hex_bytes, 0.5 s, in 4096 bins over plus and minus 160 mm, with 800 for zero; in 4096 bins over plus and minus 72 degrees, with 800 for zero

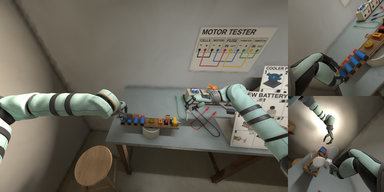R 223 393 370, -50 87 -1, -84 -49 22, 0, tips 12 33 104, 17 43 105, 3 41 104. L -104 401 329, 0 100 0, -11 0 -99, 22, tips 13 -22 104, 18 -57 105, 3 -57 105. Base. Camera 1397, -1 64 77, 100 1 0

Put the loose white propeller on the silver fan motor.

7DC72A99B84077D6CCFFF800800800800800800800800800800800800800800800B92800800800800800800800800800800800800
